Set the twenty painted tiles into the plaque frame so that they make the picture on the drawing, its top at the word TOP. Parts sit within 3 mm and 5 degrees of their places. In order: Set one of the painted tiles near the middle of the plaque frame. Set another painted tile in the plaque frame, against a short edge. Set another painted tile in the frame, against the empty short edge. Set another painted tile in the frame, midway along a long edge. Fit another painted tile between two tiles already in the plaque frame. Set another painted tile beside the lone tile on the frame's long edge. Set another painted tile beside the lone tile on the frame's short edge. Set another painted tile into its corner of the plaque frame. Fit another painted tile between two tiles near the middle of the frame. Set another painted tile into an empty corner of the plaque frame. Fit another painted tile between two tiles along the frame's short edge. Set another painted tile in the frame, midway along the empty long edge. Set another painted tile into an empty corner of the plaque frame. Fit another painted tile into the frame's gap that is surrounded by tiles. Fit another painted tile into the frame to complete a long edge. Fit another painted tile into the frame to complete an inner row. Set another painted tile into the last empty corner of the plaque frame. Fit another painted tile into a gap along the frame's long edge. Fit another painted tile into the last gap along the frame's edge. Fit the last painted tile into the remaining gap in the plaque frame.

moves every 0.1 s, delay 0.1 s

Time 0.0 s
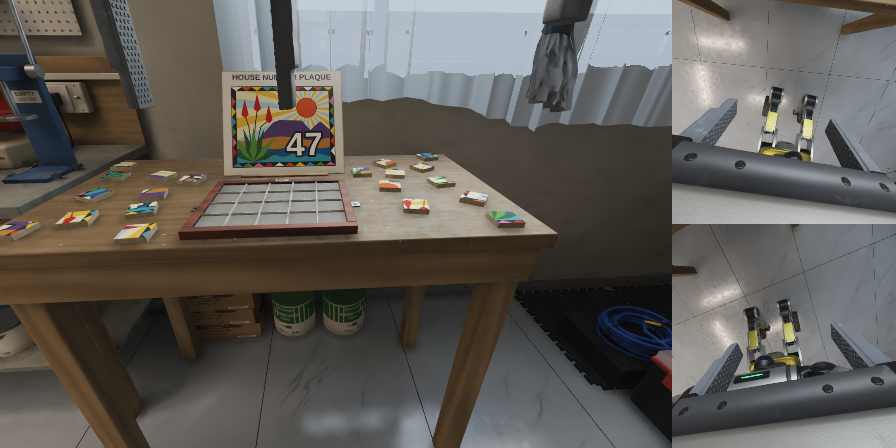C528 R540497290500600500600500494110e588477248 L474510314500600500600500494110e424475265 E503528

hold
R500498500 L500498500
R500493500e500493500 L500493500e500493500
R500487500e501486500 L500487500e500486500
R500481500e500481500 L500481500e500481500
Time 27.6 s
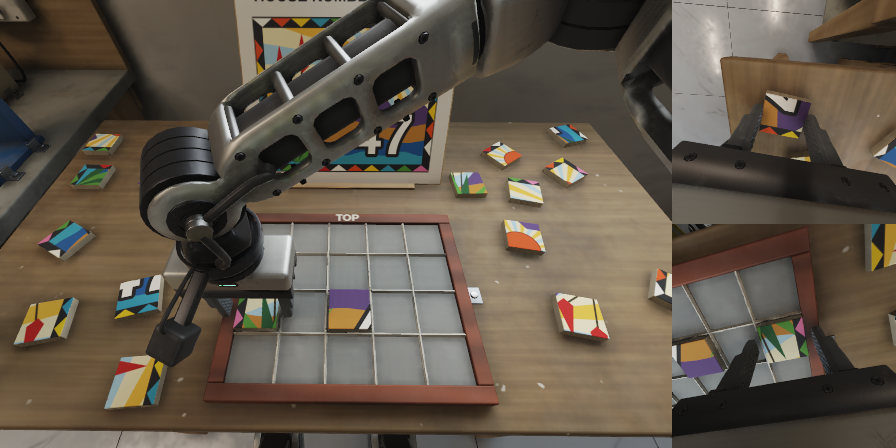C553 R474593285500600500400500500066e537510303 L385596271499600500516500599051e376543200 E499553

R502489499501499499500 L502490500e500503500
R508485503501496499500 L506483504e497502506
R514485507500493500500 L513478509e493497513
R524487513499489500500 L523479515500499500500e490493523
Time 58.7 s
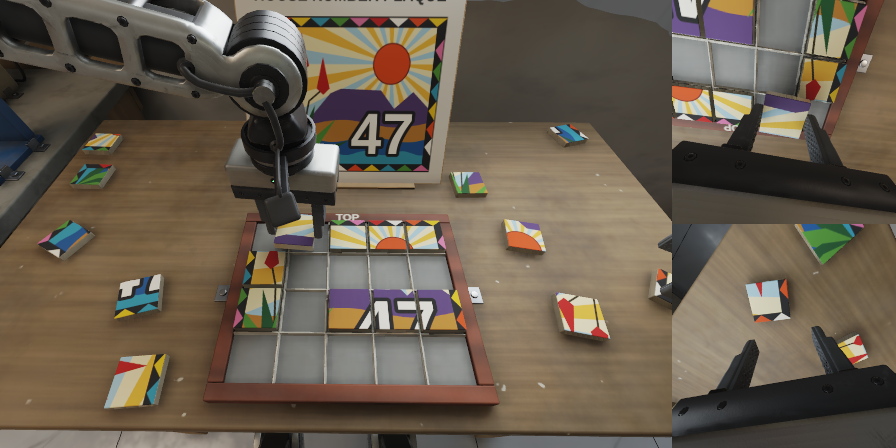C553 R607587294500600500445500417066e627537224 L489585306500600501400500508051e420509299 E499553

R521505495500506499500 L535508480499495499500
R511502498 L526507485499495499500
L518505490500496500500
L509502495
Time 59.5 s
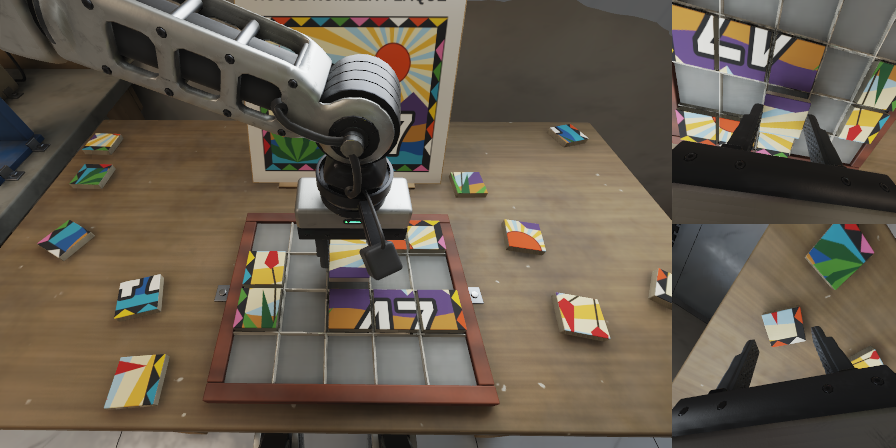C553 R613588292500600500440501420066e627538222 L502588299501600500400501500051e433511302 E499553

R501509499 L500503500
R501516498 L500507499499501501500
R501517498499500500500 L500509499
R500514499 L500508500
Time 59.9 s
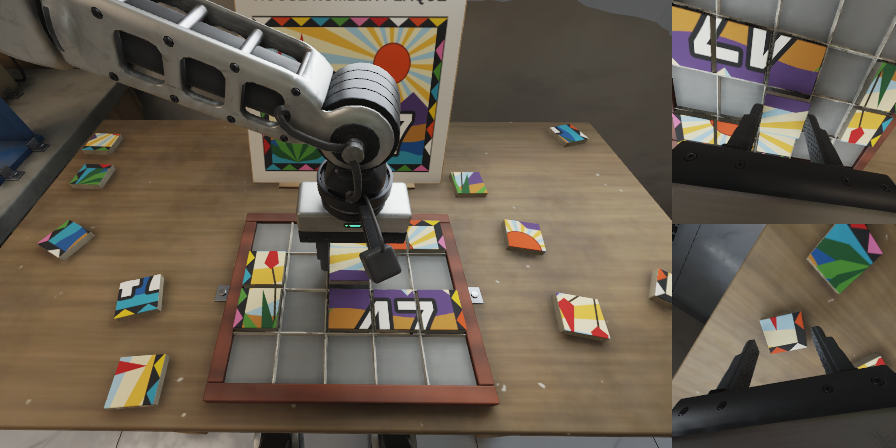C553 R613593292500600500440500420066e627538221 L502591298500600499400500501051e434512303 E499553

R501509499 L500506501
R501504499500500500480 L500505500500500500515
hold
hold
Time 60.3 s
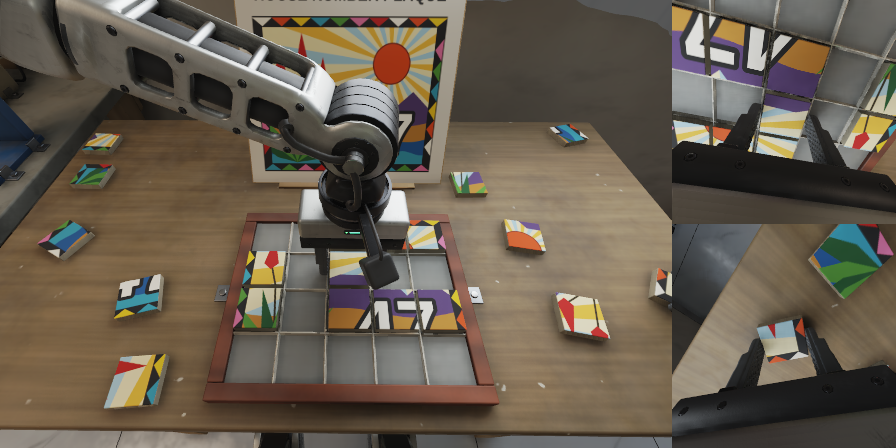C553 R613596291500600499440500420052e627538221 L502593298500600499400500501066e435513303 E499553

R499500501
R499500501500500500494
hold
hold
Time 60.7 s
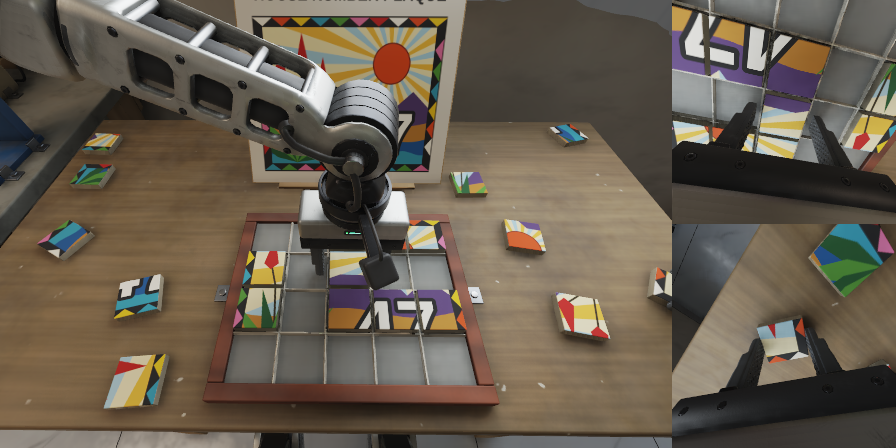C553 R613596292500600500440500420051e627538221 L502593298500600499400500501066e435513303 E499553

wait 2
R500495499501500500500 L500495500
R499489499501501500500 L499489500
R493482501500503500500 L493486502499503500500
R484478503500504500500 L485485506498507500500
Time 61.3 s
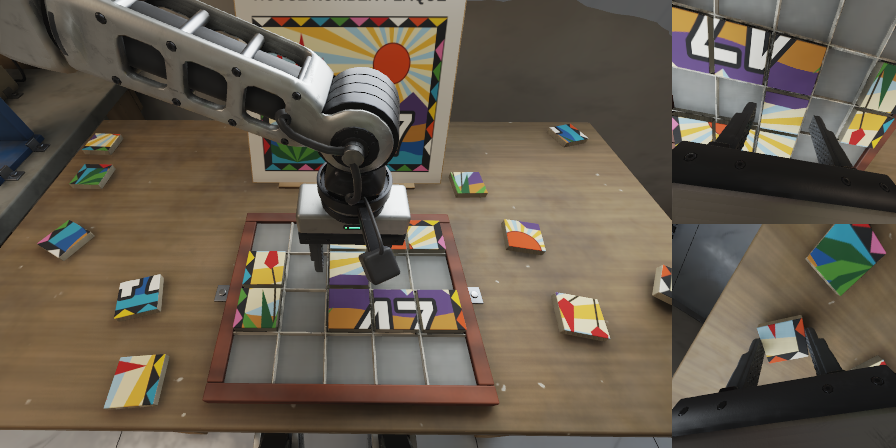C553 R612591292500600500438500421051e627538221 L501589299500600499400500503066e432512303 E499553

R473480504500506500500 L475487510497512500500
R464485505500509500500 L467490512496515501500
R456491507500509500500 L459494516496516501500
R450495508500509501500 L454497519496516501500
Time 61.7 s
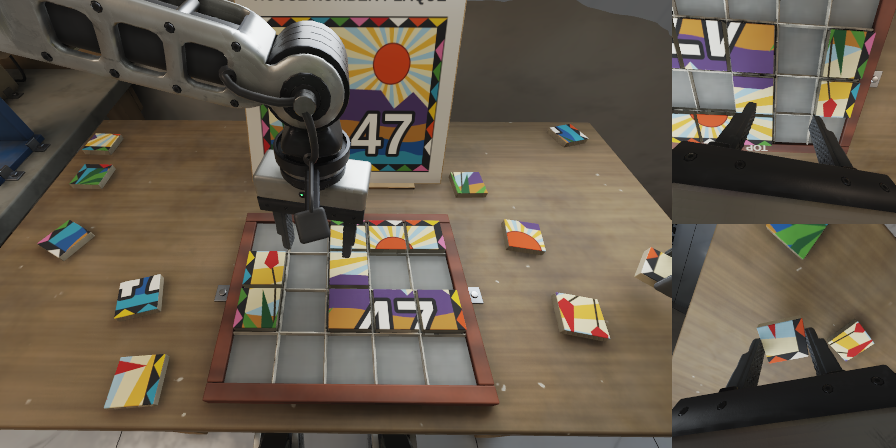C553 R597585294501600501430501429051e628534229 L487584304498600494403500524066e419511299 E499553

R448497508499509501500 L452499520496516502500
R449499508500510501500 L453500521496516502500
R449500508500510500500e493477547 L454500522496516502500e473502486
R448500508500509500500e487474552 L453500523496516502500e478501487
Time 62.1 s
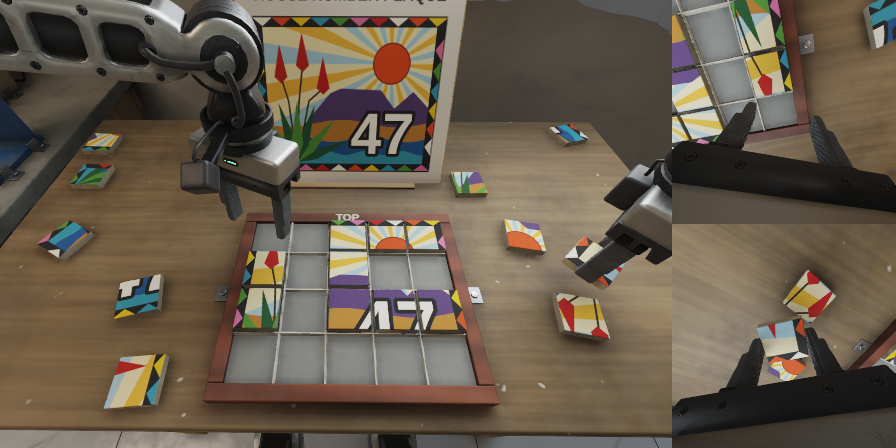C553 R574584297500600500420500440051e627525249 L466584313494599488411500546066e404514293 E499553

R449499508500509500500e482476553 L453499524497517502500
R448500508500510501500e477479552 L454500525497517503500
R448500509500510501500e470480552 L455500525497516503500
R449500509500509501500e464482549 L455500526497516503500
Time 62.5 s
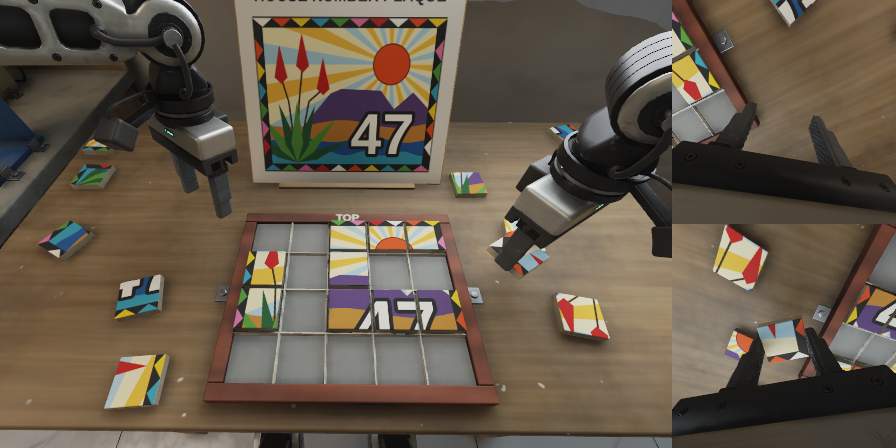C553 R551584301501600500412500452051e616515272 L446584324487598485425500566066e397515288 E499553

R448499509501509501500 L455499527498516503500
R448499508501510501500 L455500527498516504500
R448500508500510500500 L456500528498517504500
R449500509500509500500 L456500529498517504500
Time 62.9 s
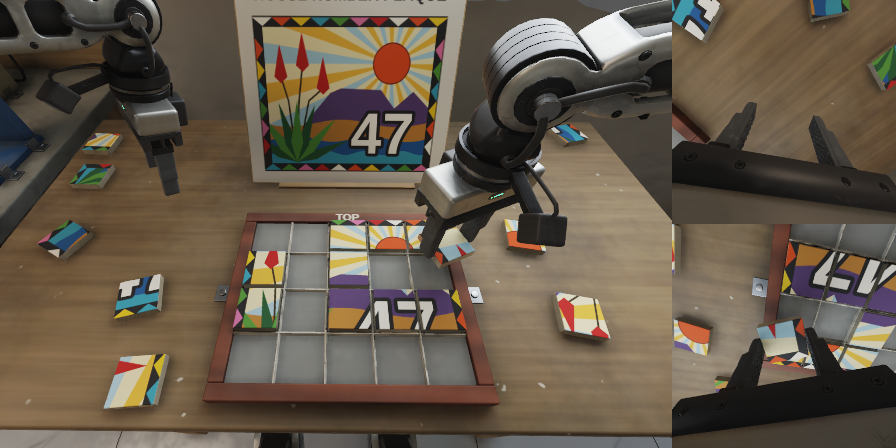C553 R529584304501600500406501465051e597510291 L426584336479597486444500583066e395516287 E499553

R448499509500509501500e453494527 L456500530498516504500
R448499508500509501500 L458499531498516504500
R449500508501509500500 L459499532499517504500
R449500508501509501500 L458500533500517504500
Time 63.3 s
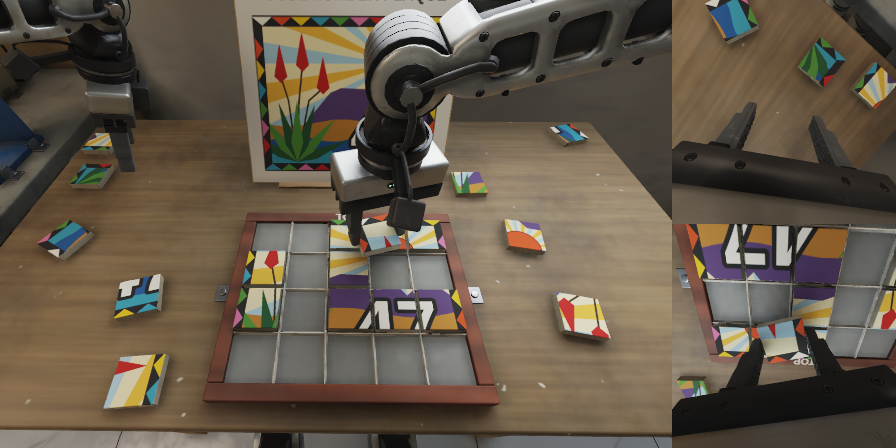C553 R506584308501600500403501478051e574508302 L407583349471595488465501594066e397518289 E499553

R449502509500509501500 L459502534500516504500
R450504509500509500500 L460504534500516505500
R454507507500509500500 L465507532500517505500
R461508506501509501500 L470508528500517504500
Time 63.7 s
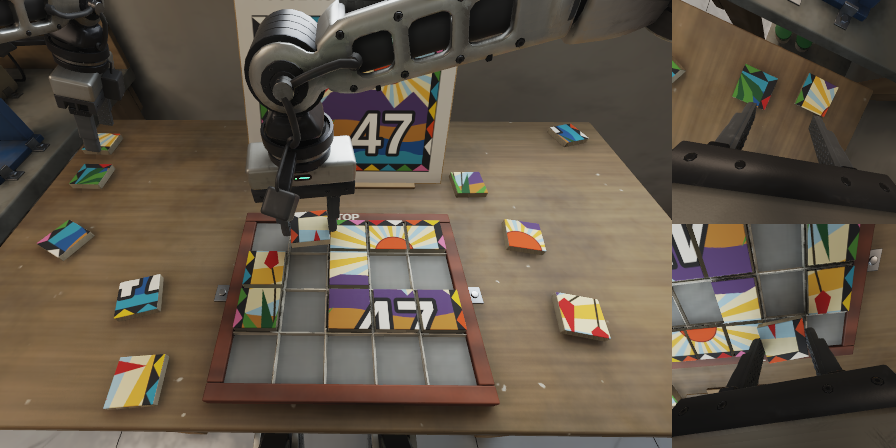C553 R484585311501600500400501492051e553512306 L389585363463593495489501599066e404523294 E499553

R471507505501508501500 L478506522501514503500
R480505504501506500500 L485504516501510503500
R490502502 L493502509
L499501504501502501500
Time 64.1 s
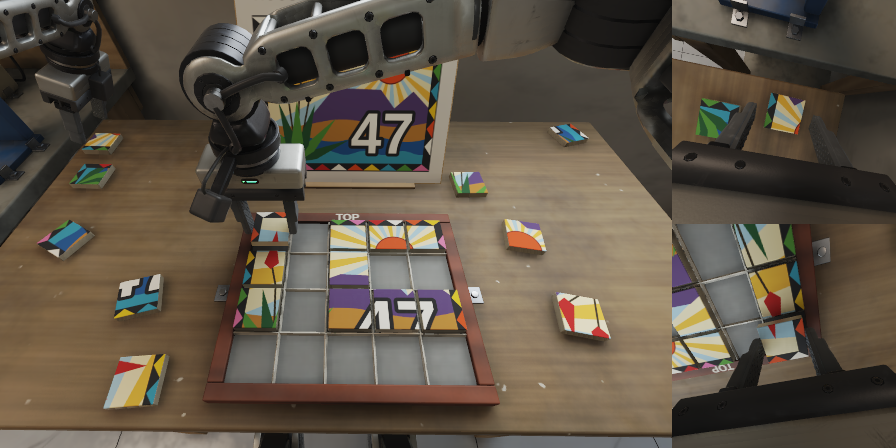C553 R474588312501600501400501500051e543514305 L382587370459591501504501600066e410527298 E499553

R501500501500500501500
hold
R500501500 L500501500
R500504500499500500500 L501508501
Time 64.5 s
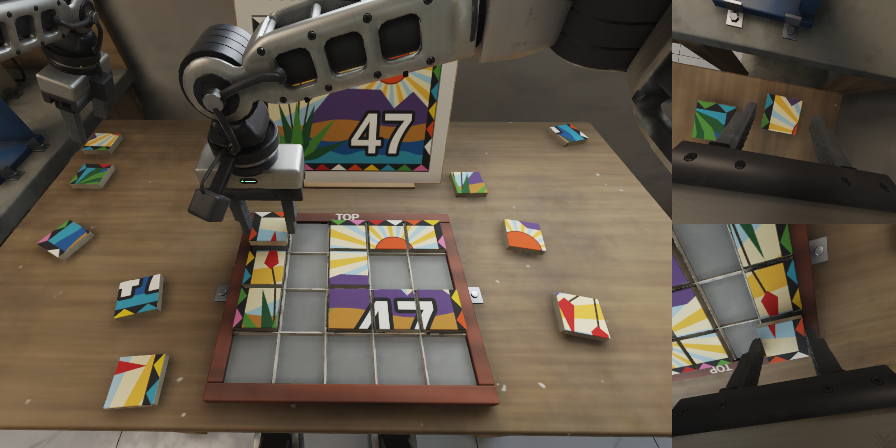C553 R475588312500600500400500500051e544514306 L382587370459591502504500600066e409527297 E499553

R500507500 L501516501
R499509501 L502518501
R498509501 L501514500
R499507501 L500508500
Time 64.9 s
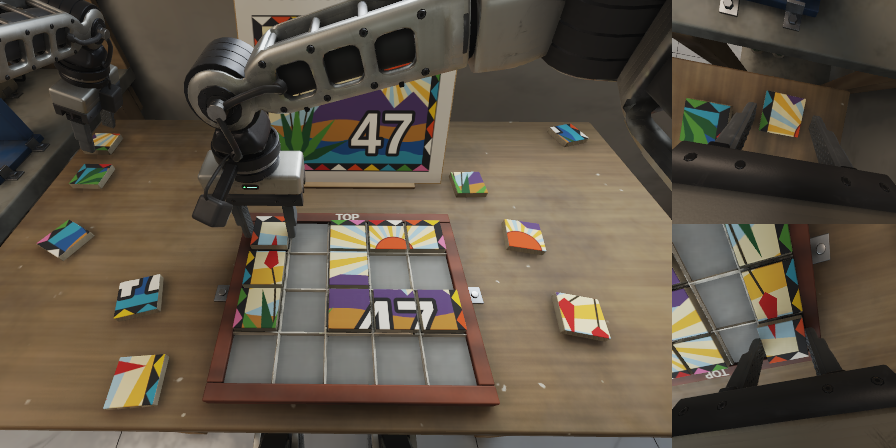C553 R474592313500600500400500501051e543516306 L382594370459591502504500600066e411531298 E499553

R500504500500500500515 L499505500500501500480
R500502500 L500502500
L501500500
hold
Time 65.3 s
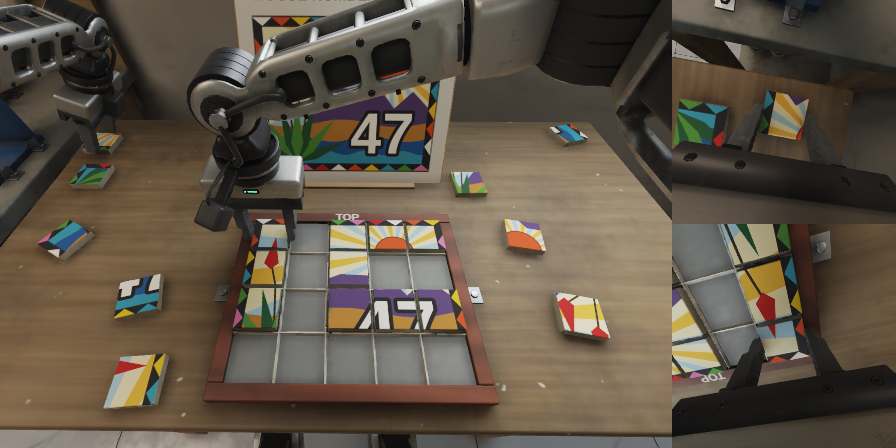C553 R474593313500600500400500501051e543517306 L382595370459591502505500600051e411531298 E499553

L500500501500500499495
hold
hold
hold
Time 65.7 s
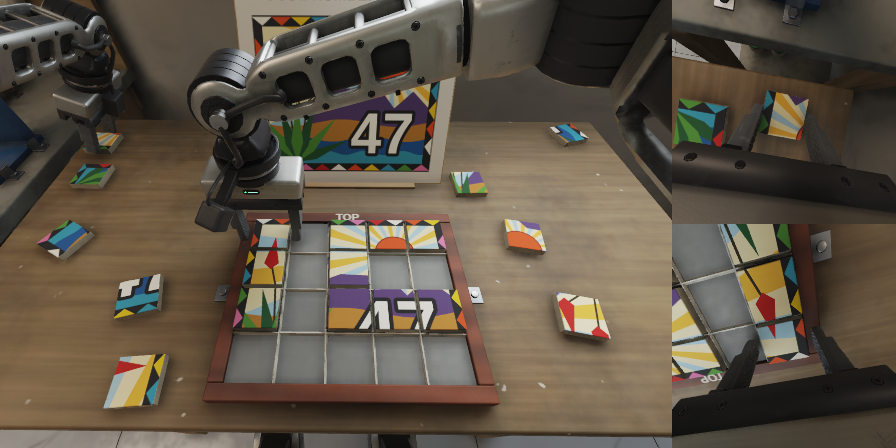C553 R474593313500600500400500501066e543517306 L382595370460591502505500600051e411532298 E499553

hold
R500494500 L501495499
R501488500500499500500 L502489498499499501500
R507485502 L505482494
R516485504501499500500 L512479490500500500500
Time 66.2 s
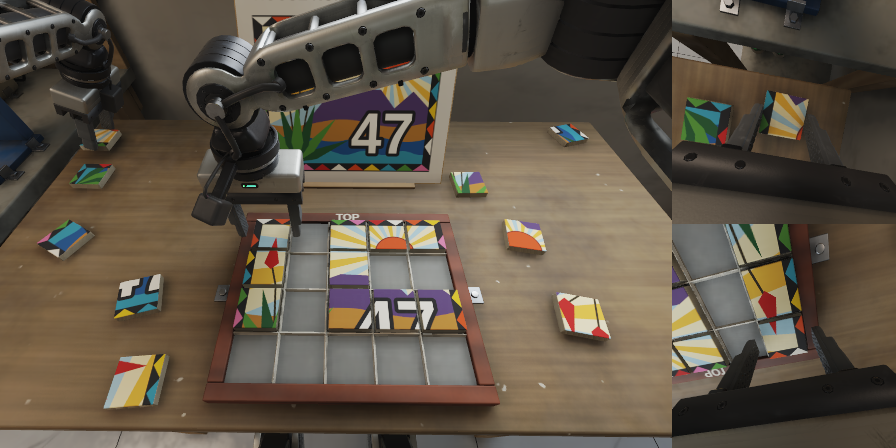C553 R475589313500600500400500500066e545515306 L384591369459591501505501600051e409528297 E499553

R526487508502498500500 L520480483
R533490510502498500500 L527485476e477476483
R541494513503498500500 L534490471
R546497515503498500500e542490494 L539495467499499500500
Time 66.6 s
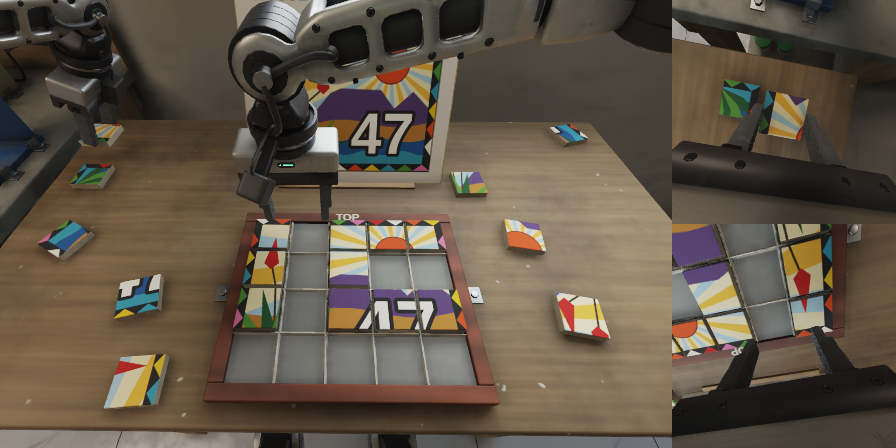C553 R489584318499600503400499497066e559511305 L395584360459591502505500600051e399518290 E499553

R548499516503497500500e542494492 L541498467499495500500
R547499516502497500500 L541499468500491500500
R547500516502498500500 L543500468500487499500
R547500517503498500500 L544501468499484499500
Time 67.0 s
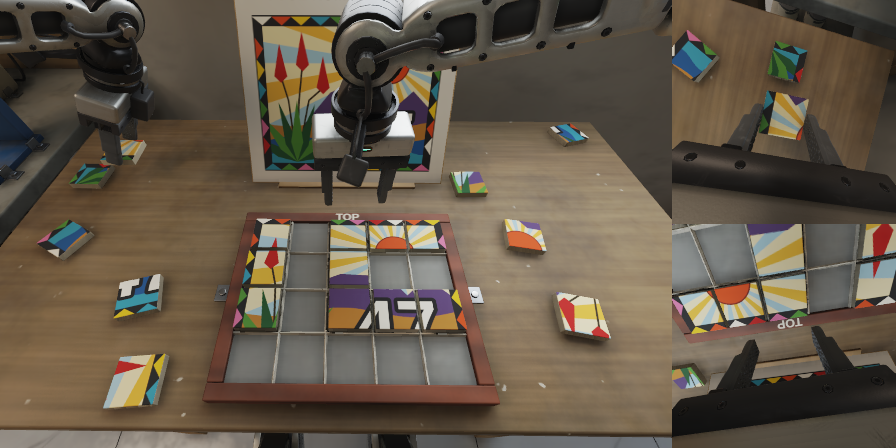C553 R510584325499600507400499493066e577509301 L413583345459591498493500600051e397515288 E499553

R547500518503498499500 L545500470499482500500
R546500519503498499500 L546500471499482500500
R546501519503498500500 L546501472500482500500e517498511
R546500519503497500500 L546501472500482500500e519496511
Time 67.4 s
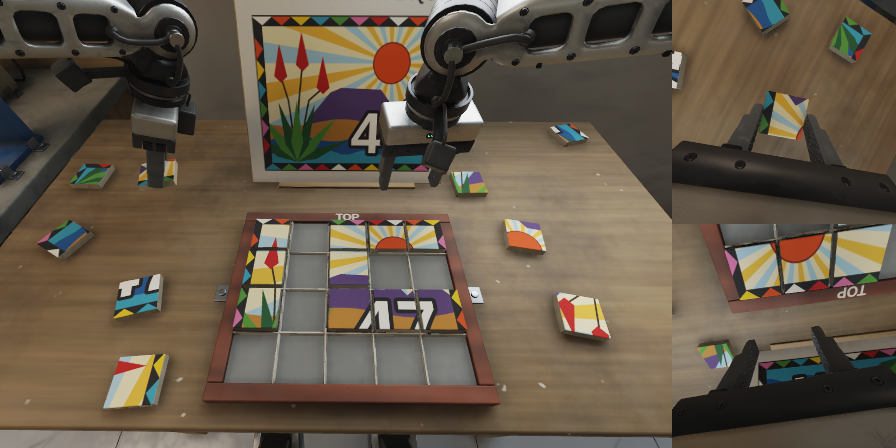C553 R531584333498599512401500489066e593511294 L433583333461591487467500594051e403514292 E499553

R546500519503497500500 L547500473499482500500
R546500520503498500500 L548500475500483499500
R545501521502498500500e520503483 L549501476500483499500
R544500522503498500500 L549500477500482500500
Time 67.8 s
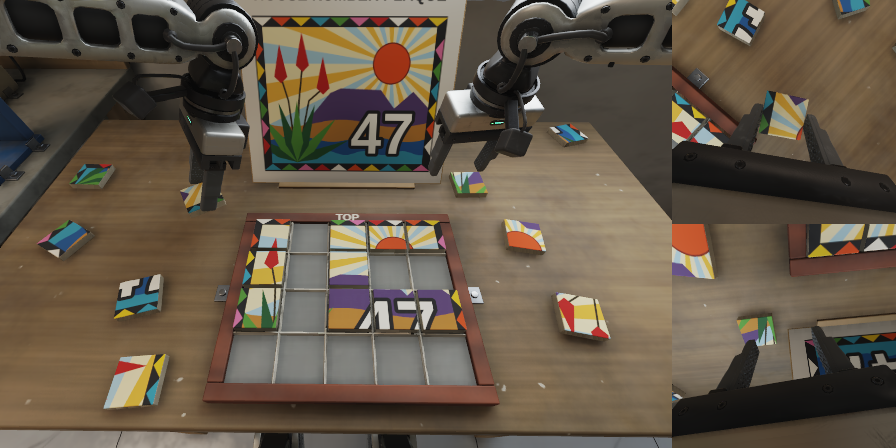C553 R551584342497599516401500485066e604514286 L454583321466591477444500583051e413514298 E499553

R544499522503498500500 L549500479500482500500
R545500522503498501500 L549500480500482500500
R544500523503498501500 L550500480500482500500
R544500524503498500500 L550500481500483499500
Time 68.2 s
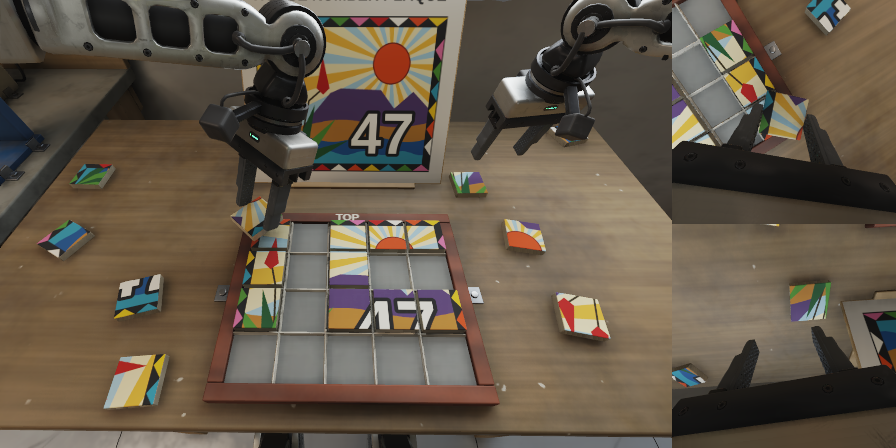C553 R570584352496598520402499482066e610517281 L476583312473591469423499564051e426516302 E499553

R544500524503497500500 L550500483500483499500
R543500524503497500500 L551500485500482500500e534500504
R543500525503498500500 L552500486500482500500
R543501526503498500500 L552501486500483500500
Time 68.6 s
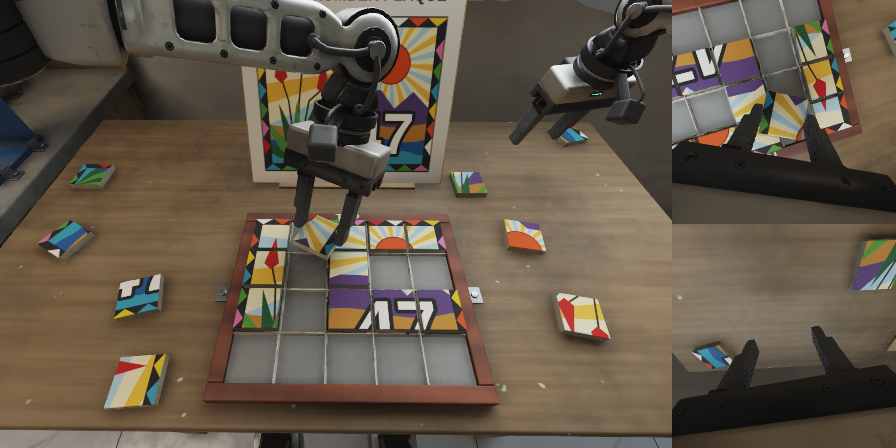C553 R590584362494597523402499478066e611520281 L498583305482591463409499542051e441517304 E499553

R542502526504498500500 L552503487500483499500
R541504526504498501500 L551505489500482499500
R538506524503497501500 L547506491500482500500
R532508522503497500500 L541507493500483500500
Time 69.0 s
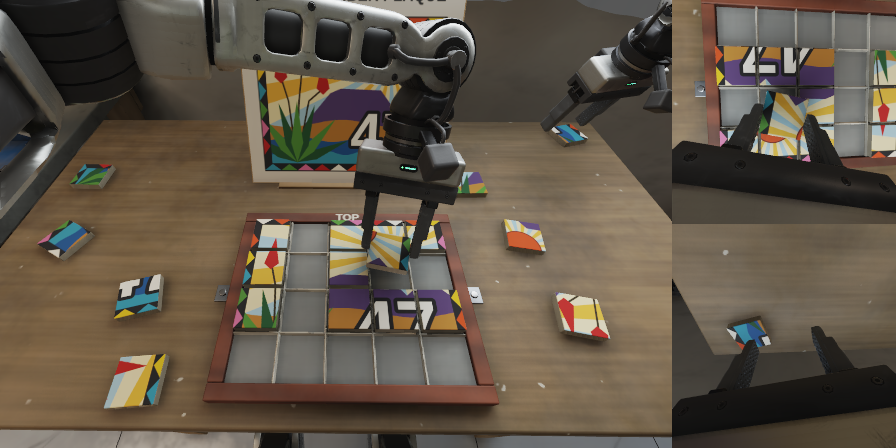C553 R608586373492596527403499475066e605525287 L520585300493591459401499516051e456520304 E499553

R524507517 L531507495500486500500
R516505512502499500500 L521505497501490500500
R508502506 L511503499501495499500
L503501499
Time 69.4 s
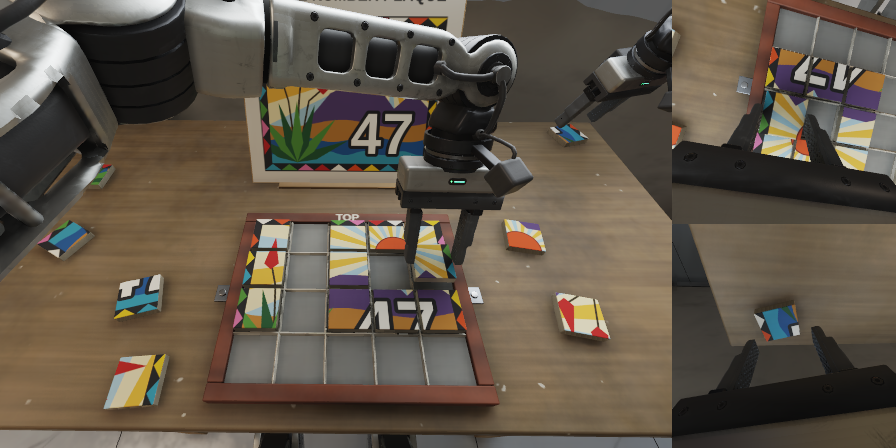C553 R615588378491595530404499473066e596530294 L531588299499591459400499501051e463522302 E499553

hold
L499499500500500500500
R500501500 L499500500
R501507499501500499500 L499503500499500500500
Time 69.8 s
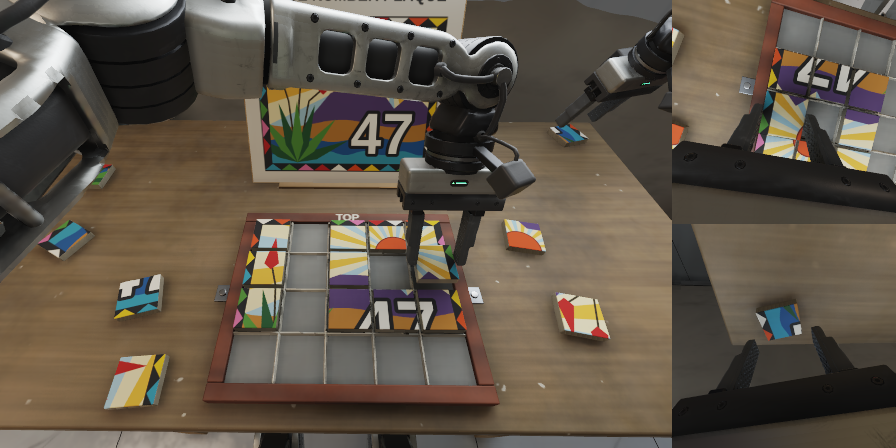C553 R615588379491595530404499473066e596530294 L530588299500591459400500500051e463522302 E499553

R501513498 L499507499
R502514499 L500508499499500500500
R500512500 L501508500
R500509499 L501507500
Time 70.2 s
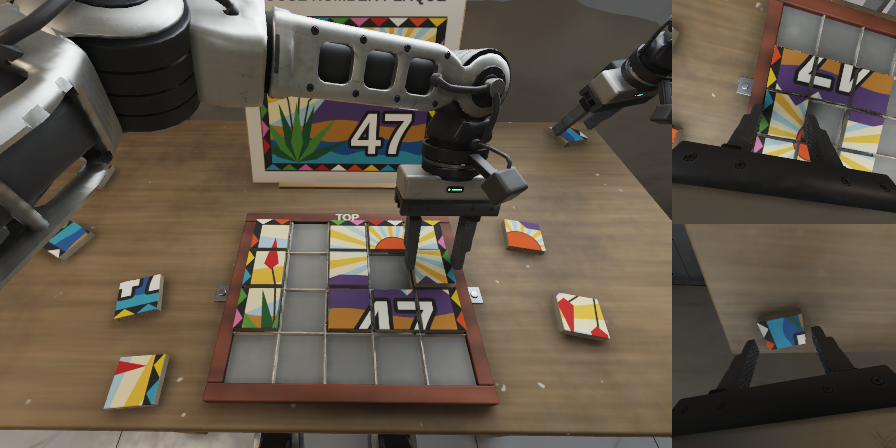C553 R616594378492595530404500473066e597533293 L530591298500591458400500500051e463525302 E499553

R501505499500501500480 L501505500500500500515
hold
hold
R499500501
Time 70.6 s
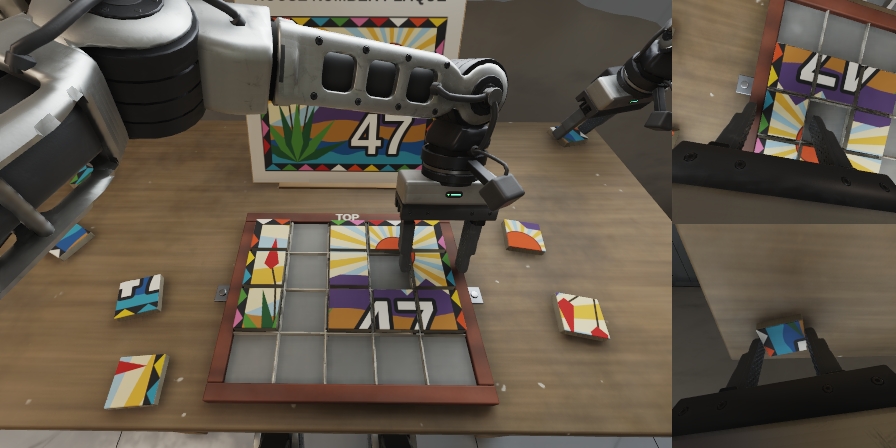C553 R616595378492595531404500474051e598533293 L531592299500591458400500500066e463525302 E499553

hold
hold
hold
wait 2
R500495499500499500500 L500495500
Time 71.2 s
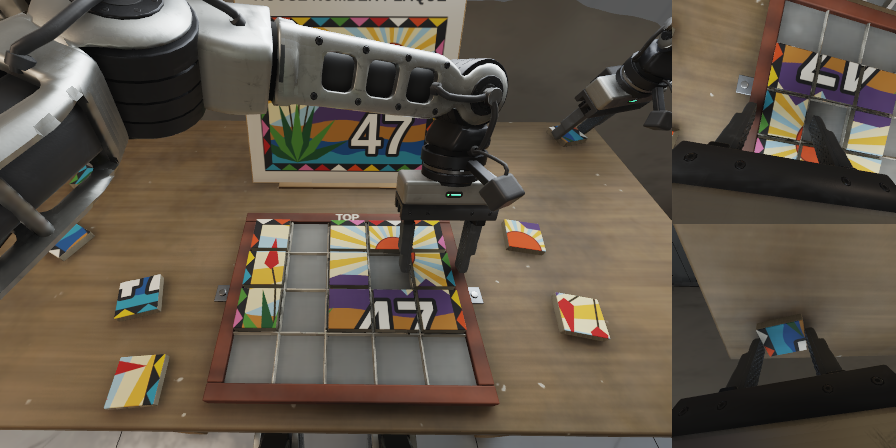C553 R616595378492595531404500474051e597533294 L531592298500591458400500500066e463525302 E499553

R500489498500498500500 L498490500500501500500
R498483496500495500500 L492486502501504500500
R494479495499491500500 L484484506502507500500
R490481492499487500500 L474487509503511500500
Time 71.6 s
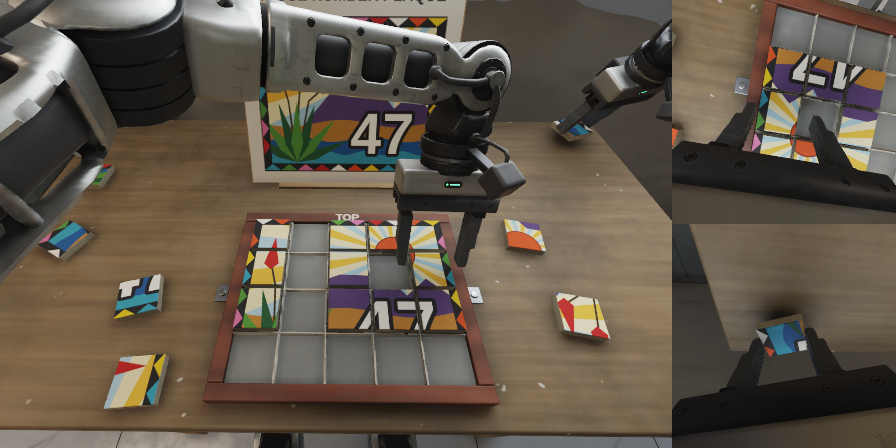C553 R615588377490595529406500466051e600529292 L527587300498591459400500506066e460522303 E499553

R486486488500483500500 L465491512504514500500
R484491485500481500500 L457494515504515499500
R482494484500481501500e513491486 L452496517504515499500
R480497484500482501500e512493488 L450498517503514499500
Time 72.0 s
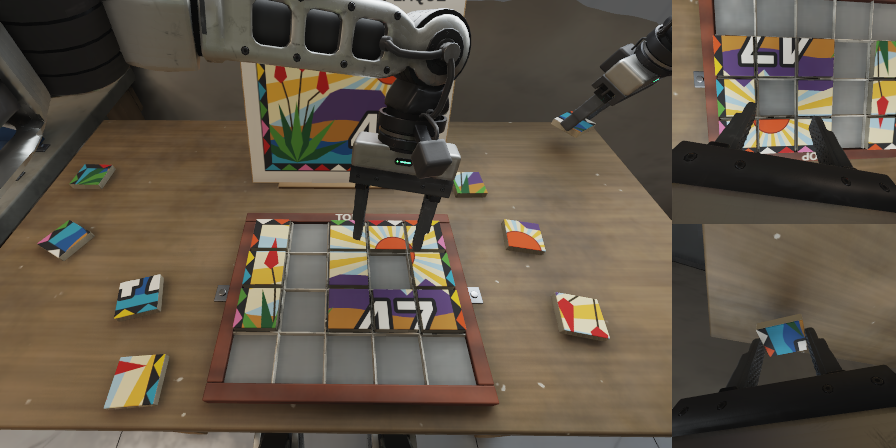C553 R608583371482595526419500442051e607525286 L509583306491594466404500528066e446517304 E499553

R481499483500482500500 L450500517503514499500
R482500483500481500500 L451500517504515499500
R482500483500481501500 L451501517504515499500
R481499483499481501500 L450500518503515499500
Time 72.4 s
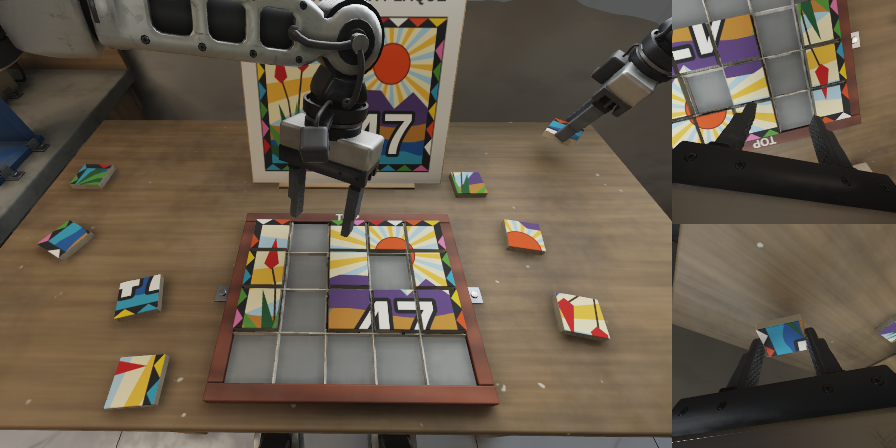C553 R599584363476595520438501421051e611525281 L487584313486596474412500548066e429515303 E499553

R482500483499482500500 L450500518503515498500
R482500483500482500500 L451500518503515498500e463495487
R482500483500481500500 L452500517503514498500
R482499483500481500500 L452500517503514498500
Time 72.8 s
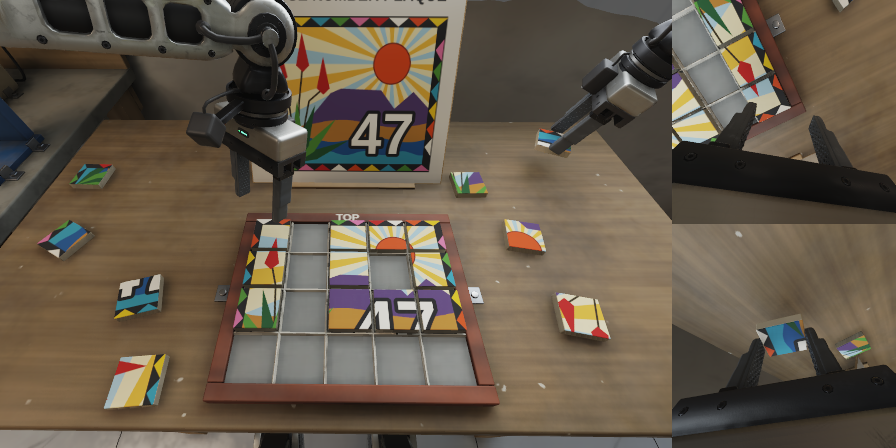C553 R591584356472595512463500407051e613525278 L465584321484597482425500566066e412514297 E499553

R482500483500482501500 L451500518503515497500
R482500482500482501500 L451500517503515497500
R482500482499481500500 L452500517503515497500
R483500483499481500500 L452501517502515497500
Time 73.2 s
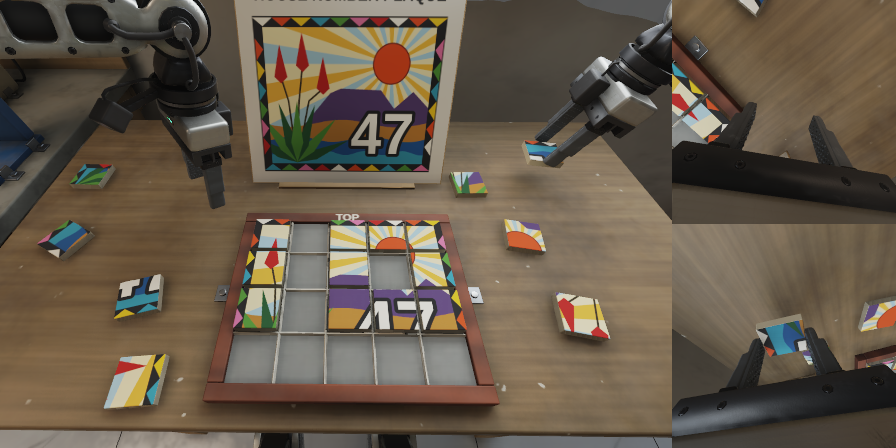C553 R584584348469595503490500400051e615525276 L444584328486599490442500582066e397515288 E499553

R482500483500482500500 L452501517502515497500
R482500482500482500500 L452500517502515497500e479501480
R483499483500481500500 L452499517502515497500
R483499483499481501500 L452500517502515497500
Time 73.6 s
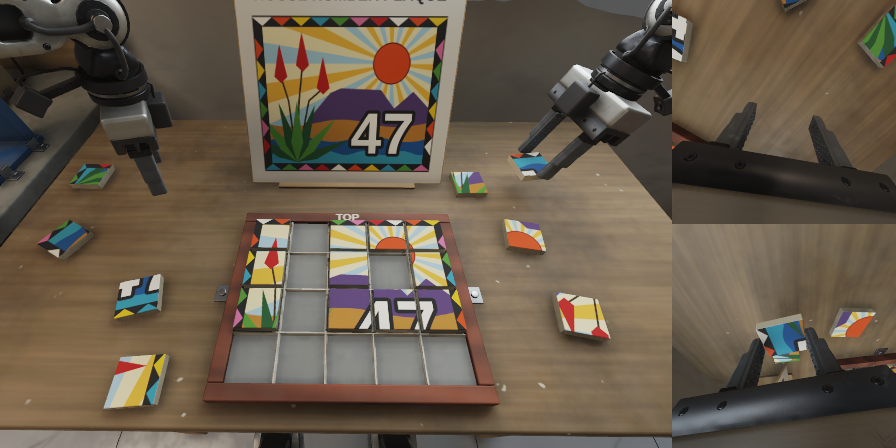C553 R576583340470595495519500402051e615525275 L423583336490599495462500593066e388517280 E499553

R483500483499482501500e499497501 L452501517501515496500
R483500482500482500500e499495501 L453503517501515496500
R483500483500481500500 L454505516501515497500
R484500483499481500500 L457507515501515497500
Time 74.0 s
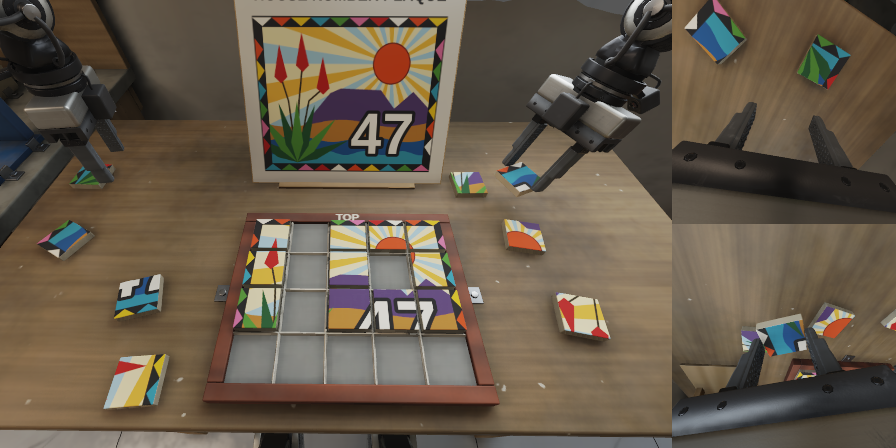C553 R568583333472595486546500411051e615524276 L402585343495600499484501599066e384520275 E499553

R483500483500482500500 L463508513501514496500
R483500483500482500500 L473507509501512497500
R484500483500481500500 L482505506501509498500
R484500483499481500500 L491503504500505499500
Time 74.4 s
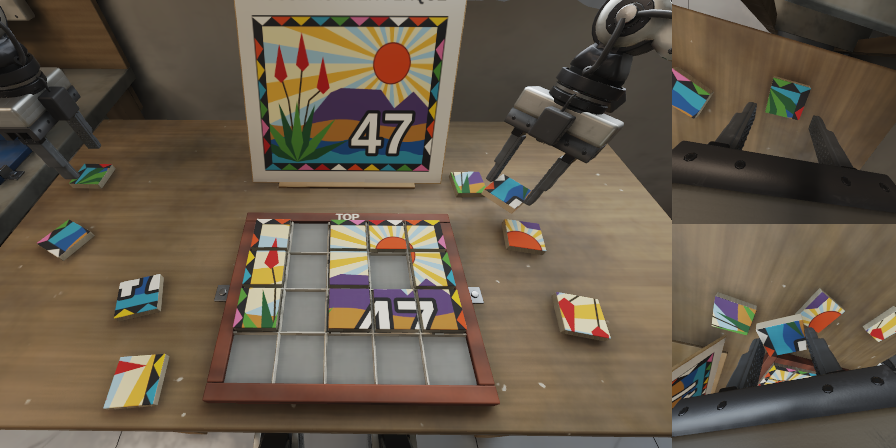C553 R561583325478595479569500428051e614524278 L389588347500600500501500600066e384523276 E499553

R485500484499483500500
R491500490500490501500
R497500497
R500500500500500500500
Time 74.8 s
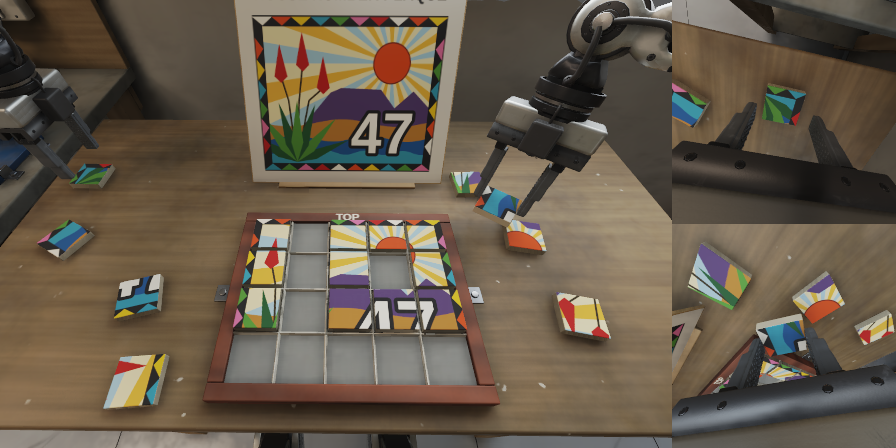C553 R557584321481595475580500440051e613524279 L388588348500600500503500600066e384523276 E499553

hold
R499499499500499500500
R493499493500492500500
R487500487500485500500
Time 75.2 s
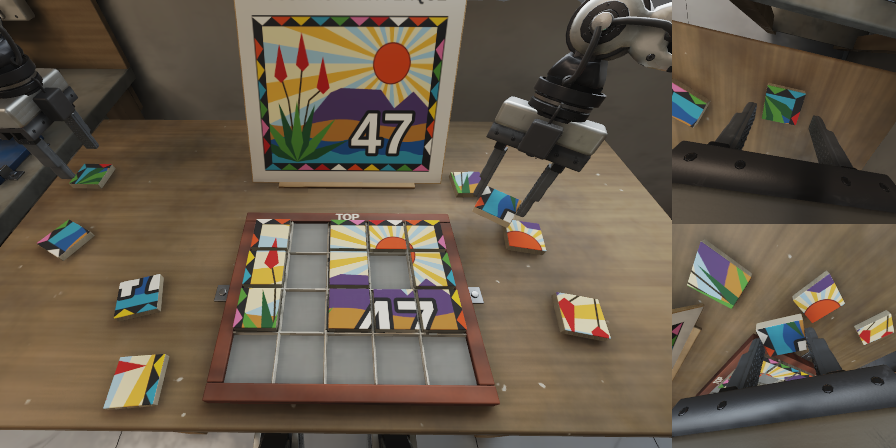C553 R556583320483595474583500444051e612524279 L388588348500600500503500600066e384523276 E499553

R484500484500482500500
R484500483499481500500
R484500483499481500500e492496509
R484500483500481500500
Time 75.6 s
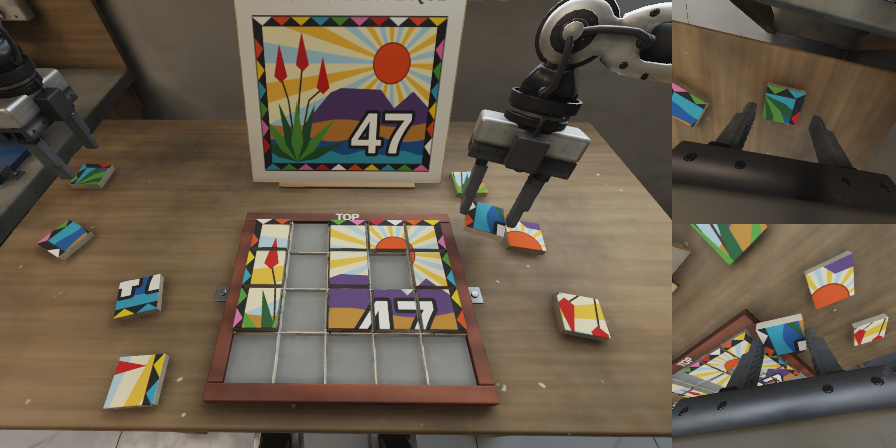C553 R549584312491595470595499469051e609523283 L388588348500600500503500600066e384523276 E499553

R484499484500482500500
R484499484500482500500
R484500484499482501500
R484500484499481501500
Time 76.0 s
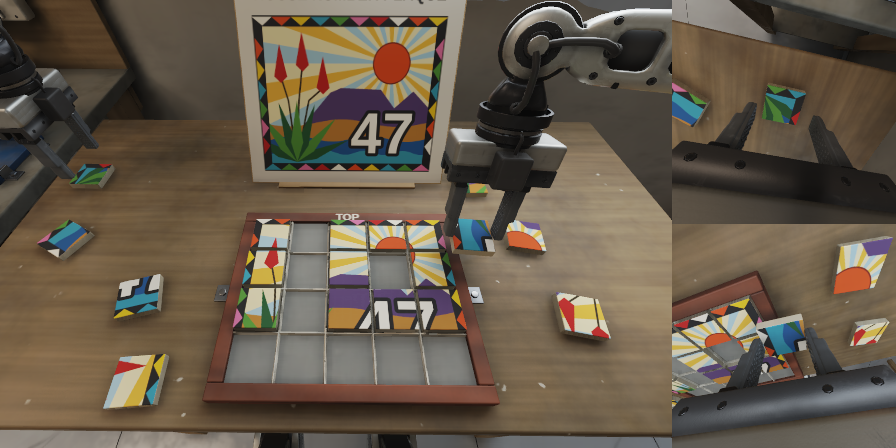C553 R542583305499595468600500497051e604523288 L388588348500600500503500600066e384523276 E499553

R484500484500481500500
R484500485500482500500
R484500485500482500500e485497512
R484500485500482500500e484495512
